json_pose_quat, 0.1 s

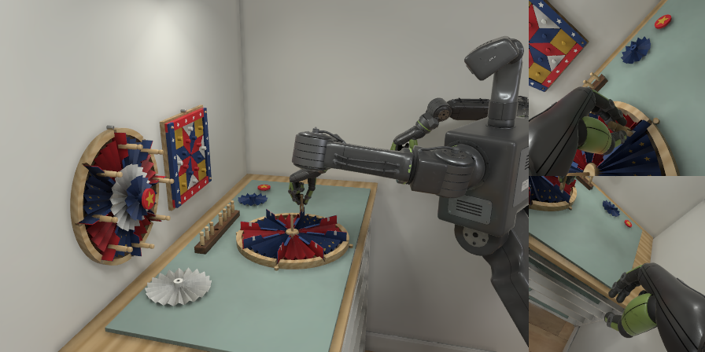R 420 -223 1006, 1 0 -100, 87 50 1, 22, tips 15 28 124, 24 66 126, 6 65 125, -10 40 66, -21 39 60. L 539 181 947, 2 4 -100, -94 -34 -3, 3, tips 15 -38 124, 24 -57 125, 6 -56 126, -10 -43 56, -22 -42 51. Base. Camera -429 1214 1511, 71 -63 -32, -68 -74 -3
{"right": {"position": [0.420, -0.223, 1.006], "rotation": [0.006, 0.501, 0.865, 0.002], "gripper": 0.022, "thumb": [0.015, 0.028, 0.124], "index": [0.024, 0.066, 0.126], "middle": [0.006, 0.065, 0.125], "ring": [-0.010, 0.040, 0.066], "little": [-0.021, 0.039, 0.060]}, "left": {"position": [0.539, 0.181, 0.947], "rotation": [0.023, -0.817, 0.576, 0.004], "gripper": 0.003, "thumb": [0.015, -0.038, 0.124], "index": [0.024, -0.057, 0.125], "middle": [0.006, -0.056, 0.126], "ring": [-0.010, -0.043, 0.056], "little": [-0.022, -0.042, 0.051]}, "base": [0.000, 0.000, 0.000]}

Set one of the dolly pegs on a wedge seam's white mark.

{"right": {"position": [0.420, -0.224, 1.006], "rotation": [0.007, 0.501, 0.865, 0.001], "gripper": 0.023}, "left": {"position": [0.539, 0.180, 0.937], "rotation": [0.023, -0.817, 0.576, 0.002], "gripper": 0.000, "thumb": [0.014, -0.047, 0.121], "index": [0.022, -0.052, 0.124], "middle": [0.006, -0.050, 0.123], "little": [-0.021, -0.042, 0.051]}}
